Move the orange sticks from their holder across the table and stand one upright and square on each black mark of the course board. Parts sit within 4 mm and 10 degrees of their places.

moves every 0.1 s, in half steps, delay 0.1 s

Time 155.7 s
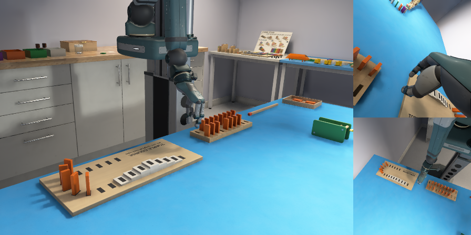C518 R517588498491599491561498421018t515524625i515569626m507544574e494449539

R531502528496482505500
R517500518
hold
hold
hold
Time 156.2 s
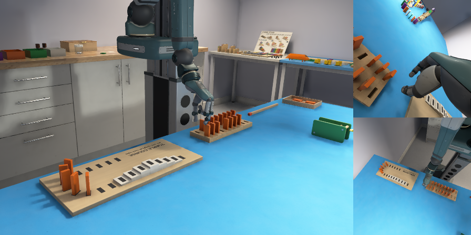C518 R523588503490599488569498428018t515524625i515569626m507544574e497449541

R503500501500500500500 B499500500
B491500500
R500500500 B480500500
B473500499
B479500499
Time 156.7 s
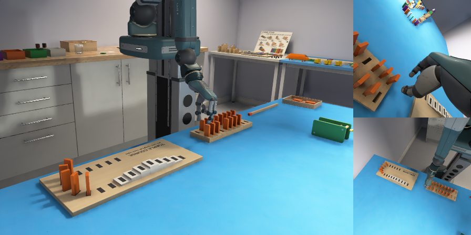C518 R528588508490599488569498428018t515524625i515569626m507544574e503449545

hold
hold
hold
hold
hold
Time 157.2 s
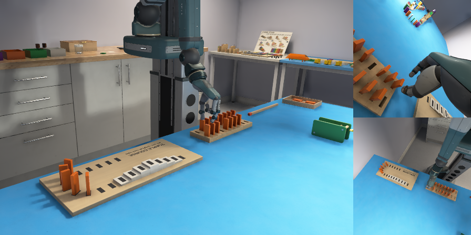C518 R530588509490599488569498428018t515524625i515569626m507544574e504449546

hold
hold
hold
R501514502
R500528500
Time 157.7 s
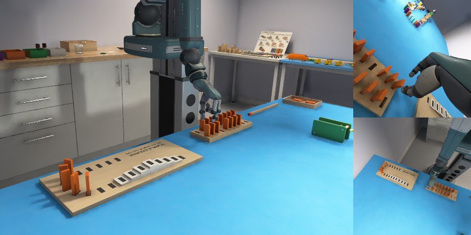C518 R530590509490599488569499428018t515524625i515569626m507544574e505450546

R500534500
R500528500
R501518502
R500510500
R500506500
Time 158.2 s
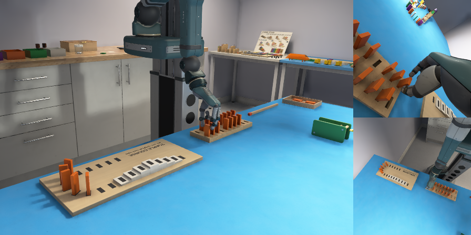C518 R530596509490599488569498428018t515524625i515569626m507544574e507456543

hold
hold
Rt500507500i500494500
hold
Rt500507500i500493500
Rt500506500i500493500
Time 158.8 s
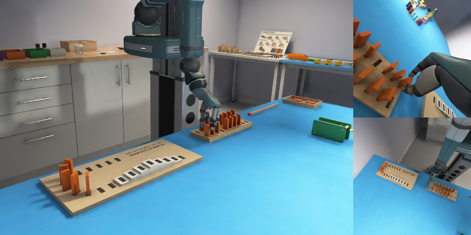C518 R530596509490599488569498428010t515529625i515565626m507544574e507456543

Rt500504499i500495499
Rt500505498i501495498m500500498
Rm500500497
Rm500500497
Rm500500497
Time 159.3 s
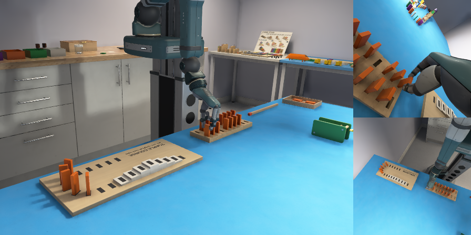C518 R530596509490599488569498428009t515530625i516563626m507544571e507456543

hold
hold
R500484500
R500466500
R500436500
R498418504
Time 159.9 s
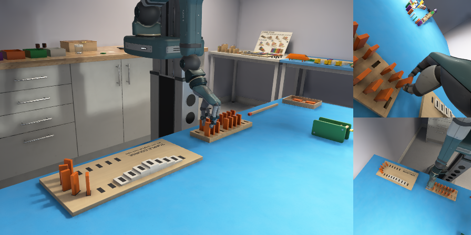C518 R530591509490599488569498428009t515530625i516563626m507544569e505450546

R494430510
R489456521
R483482531
R479494536
R485500525
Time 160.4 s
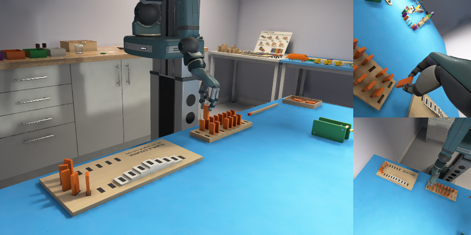C518 R526578515490599488569498428009t515530625i516563626m507544569e500439553

hold
hold
R500500500
hold
B504500500
